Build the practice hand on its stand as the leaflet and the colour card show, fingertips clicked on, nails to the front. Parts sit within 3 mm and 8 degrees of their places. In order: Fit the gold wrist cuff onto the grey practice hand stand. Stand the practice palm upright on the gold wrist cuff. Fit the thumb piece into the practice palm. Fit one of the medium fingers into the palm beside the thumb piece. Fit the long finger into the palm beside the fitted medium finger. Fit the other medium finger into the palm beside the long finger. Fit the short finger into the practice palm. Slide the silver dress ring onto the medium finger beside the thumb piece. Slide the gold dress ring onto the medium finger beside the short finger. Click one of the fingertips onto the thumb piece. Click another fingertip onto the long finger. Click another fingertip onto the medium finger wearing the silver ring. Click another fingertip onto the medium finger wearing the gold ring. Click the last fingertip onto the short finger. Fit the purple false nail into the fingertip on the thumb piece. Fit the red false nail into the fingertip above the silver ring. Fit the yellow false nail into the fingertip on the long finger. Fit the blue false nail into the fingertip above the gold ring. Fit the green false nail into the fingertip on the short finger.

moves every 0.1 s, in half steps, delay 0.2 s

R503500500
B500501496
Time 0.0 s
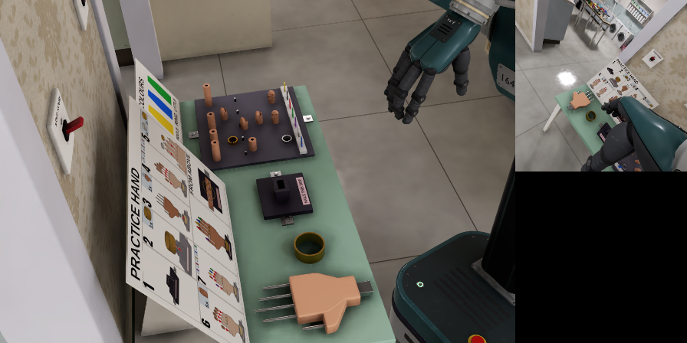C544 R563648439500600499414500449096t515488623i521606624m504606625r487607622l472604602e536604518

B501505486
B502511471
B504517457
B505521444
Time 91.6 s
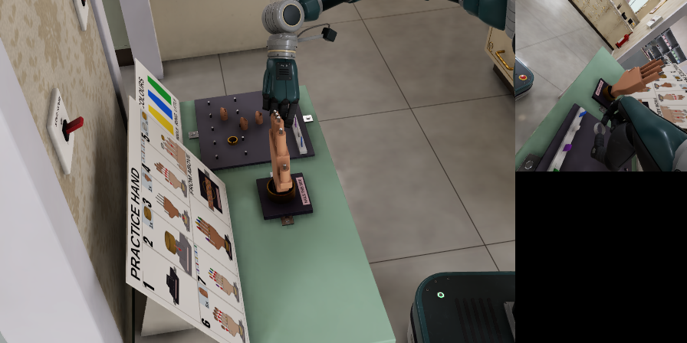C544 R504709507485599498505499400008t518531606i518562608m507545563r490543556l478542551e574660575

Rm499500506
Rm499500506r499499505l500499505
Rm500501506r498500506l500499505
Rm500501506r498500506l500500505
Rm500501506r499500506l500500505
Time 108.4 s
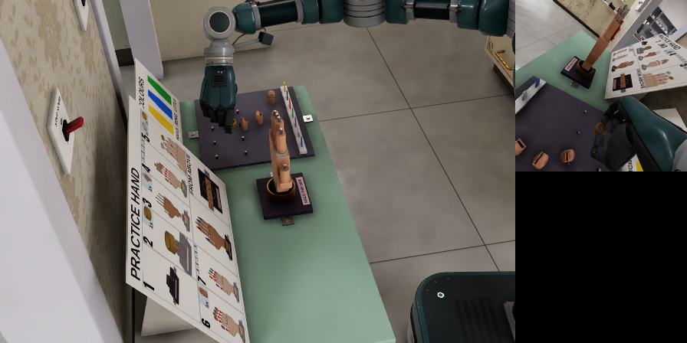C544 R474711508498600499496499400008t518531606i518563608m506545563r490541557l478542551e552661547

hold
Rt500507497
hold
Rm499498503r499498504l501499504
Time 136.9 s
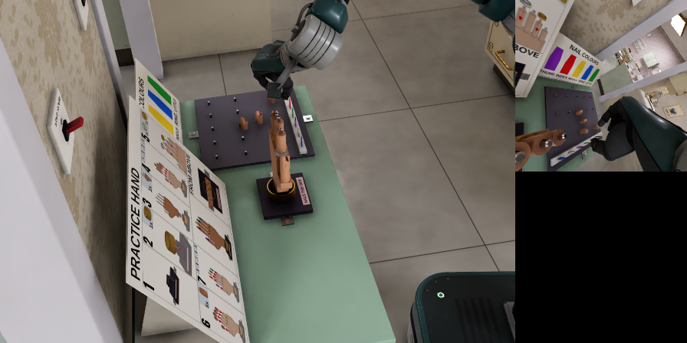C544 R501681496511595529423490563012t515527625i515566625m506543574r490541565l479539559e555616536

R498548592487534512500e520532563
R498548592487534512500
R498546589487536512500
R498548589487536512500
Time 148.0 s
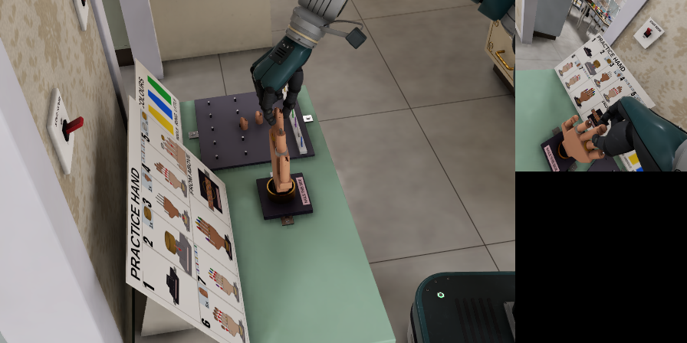C544 R502669462495600499420495441005t515534625i516564626m506545563r490543556l478542551e560621551

Ri499499500m500500506r500499504l500499503
R501494499m500500506r500498504l501498505
R501474499m500499504r500498503
R503448500501502501500m500500502r500499503
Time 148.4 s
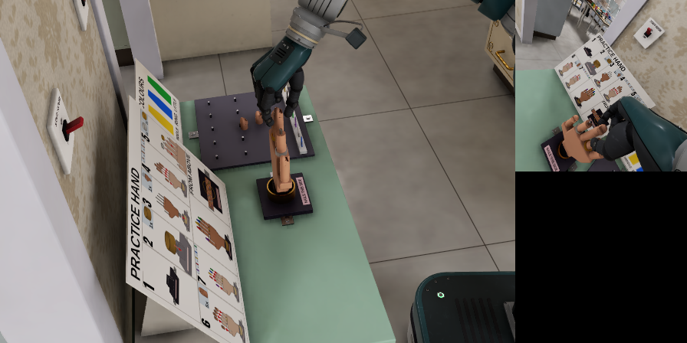C544 R502669462495600499420495441014t515527625i515568626m506544569r490541561l478540555e560621551

R502420511503508500500m500500502r500500502
R499408525503516500500l500500501e523458498
R494424546504526502500r500501501
R490456560507534502500r500501501
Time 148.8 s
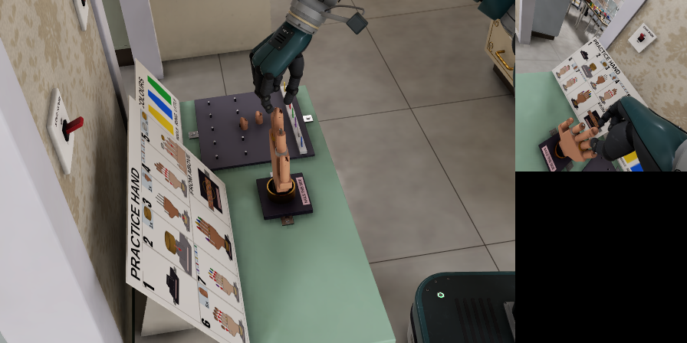C544 R502660463495600500418496442013t515527625i515567626m506543573r490539564l479539559e562618550

R487492569507538502500r500501501
R487518569507540502500r500500501
R489546567508540500500
R487564566508538500500e506508516
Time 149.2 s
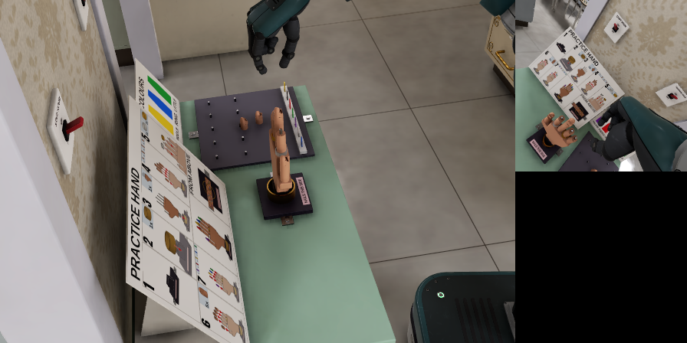C544 R501649473494600504409497458013t515527625i515567626m506543574r490540565l478539560e567612553

R487580566507538499500e502514514
R487586566507538499500
R487590566509538498500
R487590566509536498500
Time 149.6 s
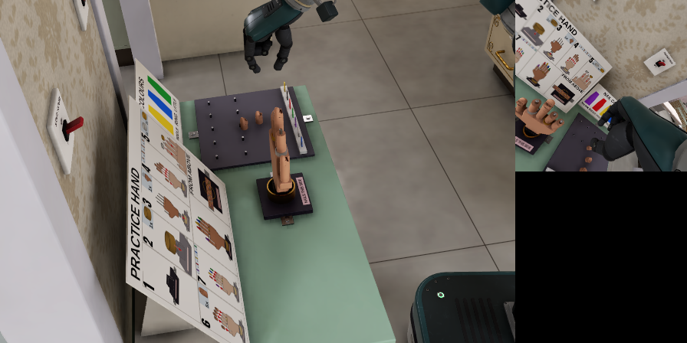C544 R498660487496599510401498485013t515527625i515567626m506543574r490540566l479539560e569613556

R487588566508536500500e487526504
R487588566508538500500
R487588563507538499500
R486590565507538499500
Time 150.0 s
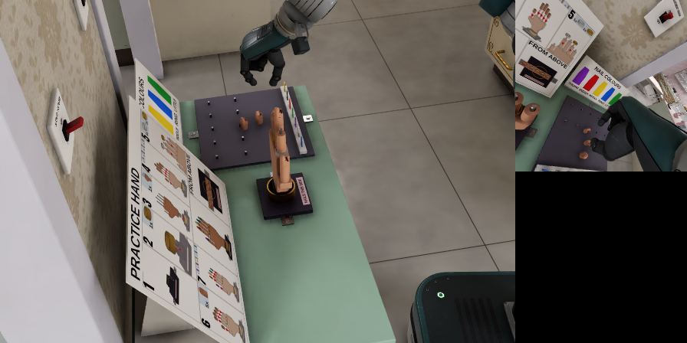C544 R494681504502599516401500515013t515527625i515567626m506543574r490540566l479539560e567619558

R487588566507536499500
R489586562507534499500e479538492
R493574542506524500500
R496558520504514502500
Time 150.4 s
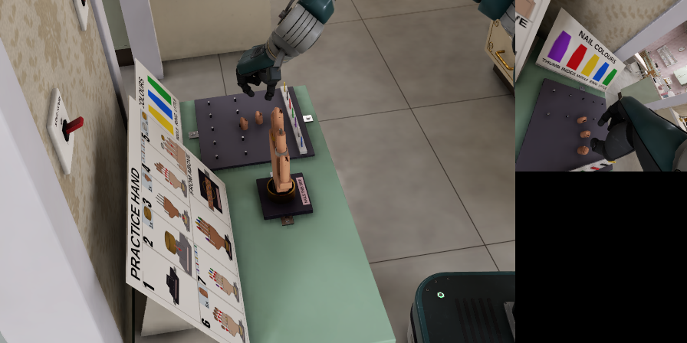C544 R491699518508598519409500541013t515527625i515567626m506543574r490540566l479539560e563627558

R500532506
R501512501
hold
hold
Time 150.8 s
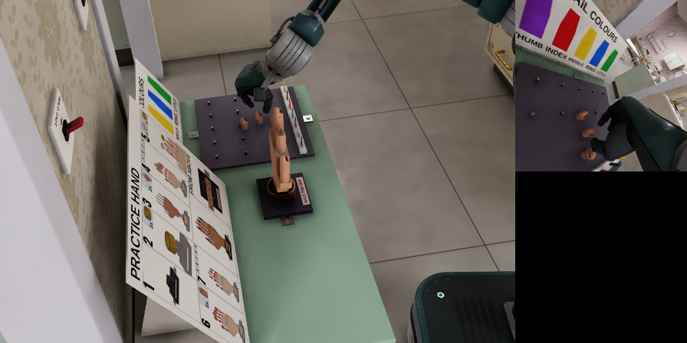C544 R490712524511597520414499552013t515527625i515567626m506543574r490540566l479539560e560633557

R501516499500500497500
R501532499
R501542499
R501534499500502500500e494534503
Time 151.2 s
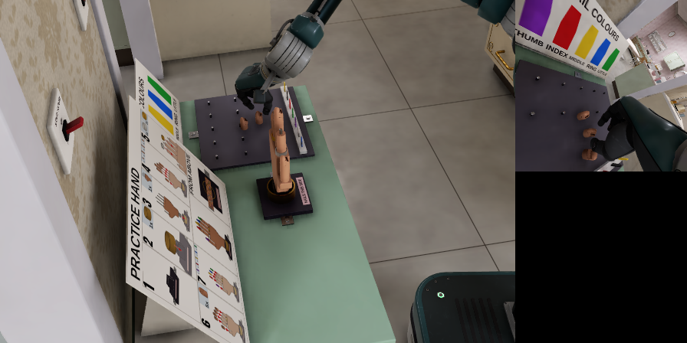C544 R490714524512597520414500552013t515527625i515567626m506543574r490540566l479539560e559633556

R503522497e497532506
hold
hold
hold
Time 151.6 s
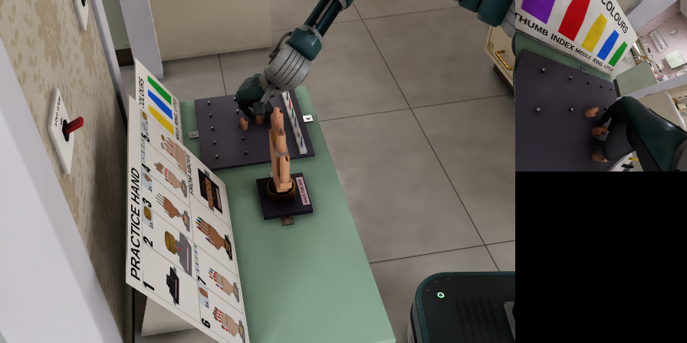C544 R490721524513597520415500552013t515527625i515567626m506543574r490540566l479539560e558639556

Rt500503500i500497500
Rt500506500i500495500
Ri500494500
Rt500505500i501494500
Rt500505500i501494500
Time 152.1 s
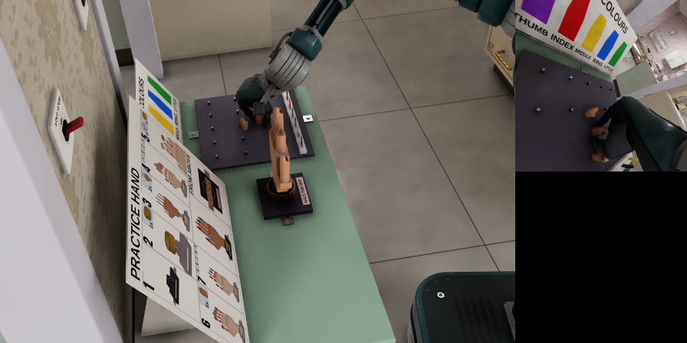C544 R490721524512597520415500552008t515531625i515563626m506543574r490540566l479539560e558640557

Rt500505498i501495498
Rt501516494i502484494m500500497r500501498l500500498
Rt502526489i504475488r500500497l501500497
R503494497t503529488i505472487m500500497r500500497
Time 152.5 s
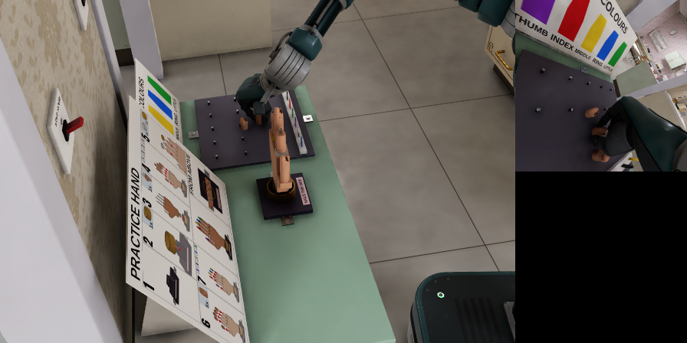C544 R490720524512597520415500552004t515533625i516560626m506543575r490540566l479539560e558639557

R502470493m500500497r500500497l501501497
R505442485500498500500t505527488m500500497r500500497
R509422465500496500500m500500497r500500497l500500498
R514416444500496500500t507527488m500500497r500500497l500500498e498456480
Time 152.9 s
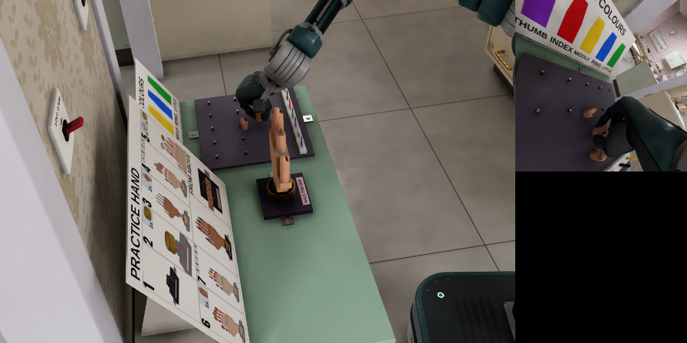C544 R490717523512597520415500552001t513535624i517559625m506544570r490540562l479540556e558639557

R513412431500494500500
R514414430500494500500i504472486m500500497r500501497l500501498
R516416431500494500500
R517416430500494500500m500500497l500501498e495456462
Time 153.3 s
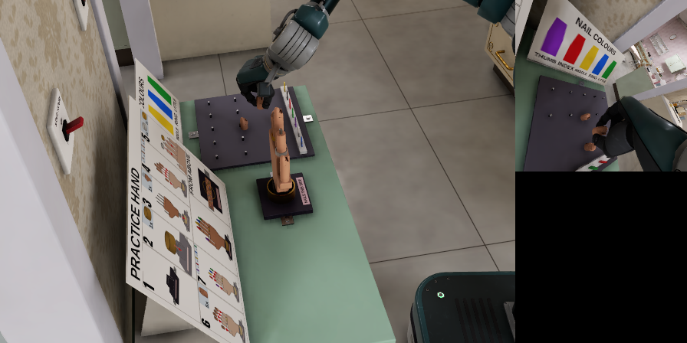C544 R492702514511597520413500550001t515535624i517559625m507544567r490540559l479540554e559630554

R516414428501494499500
R514412427500494500500t503527488m500501498r499501499l500501499
R514414430500494500500
R514416433500494500500
